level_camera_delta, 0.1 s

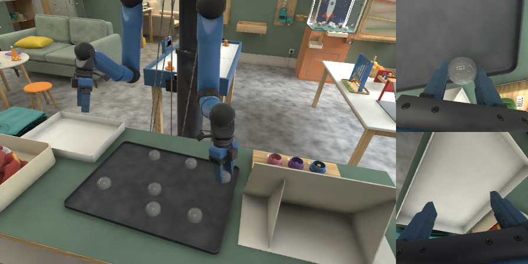R -465 491 918, -12 95 -29, 54 -18 -82, 94. L 117 578 623, 12 98 -12, 69 1 73, 47. Base. Camera 625, 2 55 84, 100 -4 0

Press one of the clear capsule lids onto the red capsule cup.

R500500500 L524465498500500500489 B500500500
